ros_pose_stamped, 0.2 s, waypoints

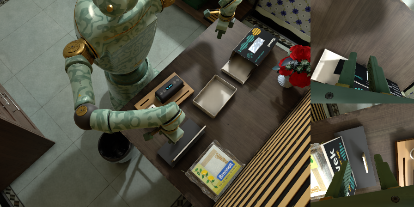R 606 -195 958, 0 -12 -99, -100 -5 1, 40. L 402 360 903, 0 0 -100, -43 90 0, 20. Base. Camera 776 -329 1857, -31 20 -93, 67 74 -6
right_pose: {position: {x: 0.6057, y: -0.1952, z: 0.9575}, orientation: {x: 0.724, y: -0.688, z: 0.039, w: 0.043}}
right_gripper: {position: 0.0396}
left_pose: {position: {x: 0.4018, y: 0.3603, z: 0.9031}, orientation: {x: -0.220, y: 0.975, z: -0.002, w: 0.001}}
left_gripper: {position: 0.0197}
base: {forward: 0.0000, left: 0.0000, turn_left: 0.000}

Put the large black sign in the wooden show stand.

right_pose: {position: {x: 0.6401, y: -0.1581, z: 0.9585}, orientation: {x: 0.726, y: -0.687, z: 0.023, w: 0.019}}
left_pose: {position: {x: 0.4016, y: 0.3602, z: 0.9031}, orientation: {x: -0.220, y: 0.975, z: -0.002, w: 0.001}}
